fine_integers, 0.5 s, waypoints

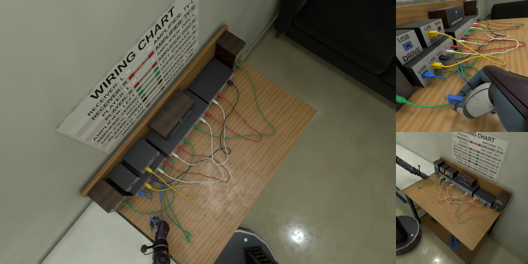R 410 -437 58, 56 -45 -70, -69 -72 -9, 0, tips 13 30 104, 13 48 105, 5 38 55, -8 35 49, -18 34 44. Base. Camera 187 -525 1240, -3 -24 -97, -99 14 0
41011,-43736,5804,25010,-10647,11042,0,1299,3048,10410,1341,4757,10525,543,3759,5464,-817,3528,4883,-1834,3442,4405,0,0,0

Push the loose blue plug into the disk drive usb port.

41230,-45144,9595,25919,-13459,13677,0,1395,3946,10134,1442,3902,10260,544,3769,5328,-818,3620,4791,-1835,3546,4301,-11,10,-2
